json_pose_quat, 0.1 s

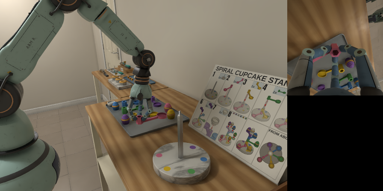R 452 -11 962, -17 -1 -99, -52 85 8, 22, tips 0 -21 146, 17 10 146, -14 8 146. Base. Camera 140 -759 1344, 39 86 -33, 90 -44 -8
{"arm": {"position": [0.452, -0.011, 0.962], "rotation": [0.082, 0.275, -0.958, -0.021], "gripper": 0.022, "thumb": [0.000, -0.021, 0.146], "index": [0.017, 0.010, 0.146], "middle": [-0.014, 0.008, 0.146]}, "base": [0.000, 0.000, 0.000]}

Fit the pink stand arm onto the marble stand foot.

{"arm": {"position": [0.453, -0.030, 0.988], "rotation": [0.079, 0.114, -0.990, -0.033], "gripper": 0.007, "thumb": [0.000, -0.014, 0.143], "index": [0.007, 0.004, 0.141], "middle": [-0.003, 0.002, 0.141]}}
